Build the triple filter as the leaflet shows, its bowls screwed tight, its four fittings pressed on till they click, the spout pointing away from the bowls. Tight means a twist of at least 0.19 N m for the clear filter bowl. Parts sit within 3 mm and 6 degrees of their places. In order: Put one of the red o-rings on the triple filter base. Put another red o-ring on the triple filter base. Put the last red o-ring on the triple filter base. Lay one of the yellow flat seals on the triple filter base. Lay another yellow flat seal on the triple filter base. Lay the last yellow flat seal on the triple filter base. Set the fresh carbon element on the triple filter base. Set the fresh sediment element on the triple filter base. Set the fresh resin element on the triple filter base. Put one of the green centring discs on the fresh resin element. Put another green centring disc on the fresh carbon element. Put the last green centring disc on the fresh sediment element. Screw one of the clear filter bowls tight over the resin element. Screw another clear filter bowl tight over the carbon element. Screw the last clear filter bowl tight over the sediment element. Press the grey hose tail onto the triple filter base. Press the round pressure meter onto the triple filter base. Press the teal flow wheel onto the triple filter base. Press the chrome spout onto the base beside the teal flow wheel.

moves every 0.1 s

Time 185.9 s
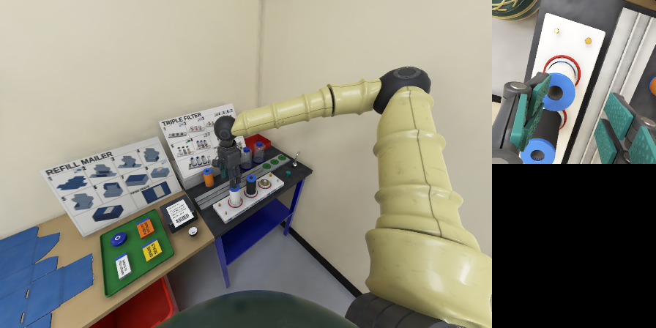C539 R480619378500600500438500579058e594528360 E484539

R462505535
R463509534
R464512535
R463514535
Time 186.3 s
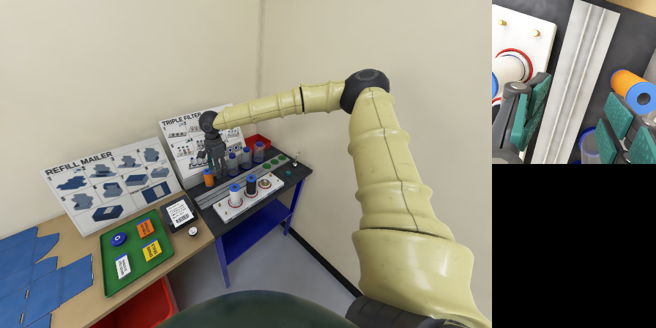C539 R463622394501600499438501579058e575531367 E484539

R464515533
R469514529
R475511523
R484507515
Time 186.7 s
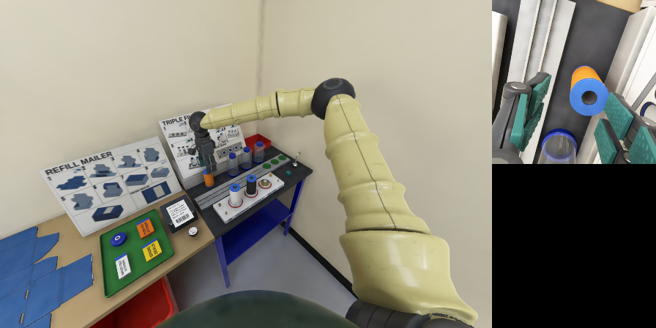C539 R450628406501600499438501579058e560537371 E484539

R492503508
R498501502
R499500500
R500500500
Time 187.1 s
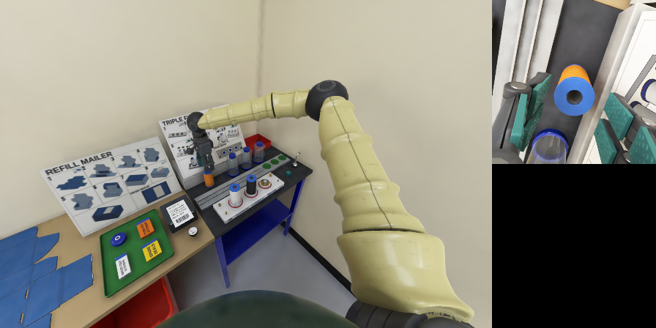C539 R447629408500600500438500579058e557538372 E484539

hold
hold
hold
R501500500
hold
